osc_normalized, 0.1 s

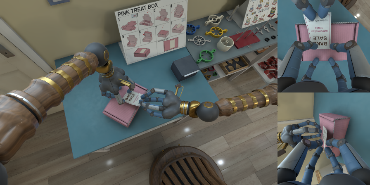R 583 221 113, 54 74 -39, -77 25 -59, 16, tips 0 -18 179, 21 2 179, 0 18 179, -17 0 179. L 664 318 92, -17 -16 -97, -99 6 16, 61, tips 0 42 178, 41 0 179, -1 -39 179, -39 -1 178. Base. Camera 384 326 763, 35 -13 -93, -31 -95 2

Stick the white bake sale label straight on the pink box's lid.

[0.019, -0.044, 0.020, -0.071, 0.087, -0.014, 0.83, 0.000, 0.000, 0.000, -0.009, -0.004, -0.002, 0.000, 0.000, 0.000, 0.000, 0.000, 0.000, 0.000, -0.004, -0.007, 0.047, -0.053, -0.001, 0.24, 0.000, 0.000, 0.000, 0.000, 0.000, 0.000, 0.000, 0.000, 0.000, 0.000, 0.000, 0.000, 0.000, 0.000, 0.000]
